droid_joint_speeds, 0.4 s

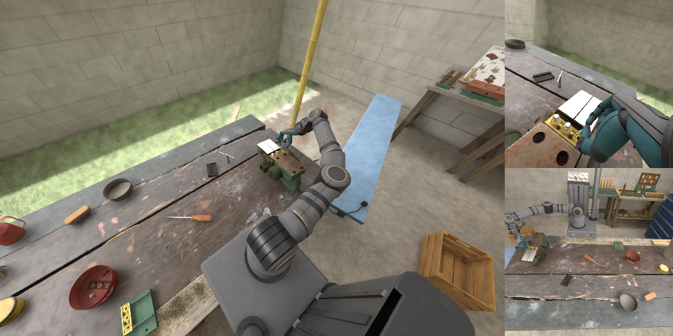R joints 94 88 92 56 -52 81 -29, 387 -382 965, -11 46 -88, 99 0 -13, 1, tips 15 28 90, 15 47 92, 5 37 57. Torso joints 594. Base. Head -38 52. Camera -2 110 1560, 49 -39 -78, -62 -78 0

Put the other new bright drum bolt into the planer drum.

[-0.02, 0.03, -0.05, -0.02, -0.01, 0.01, -0.03, 1.00, 0.000, 0.000, 0.000, 0.000, 0.000, 0.000, 0.000, 0.000, 0.000, 0.000, 0.000, 0.000, 0.000, 0.00, 0.00]
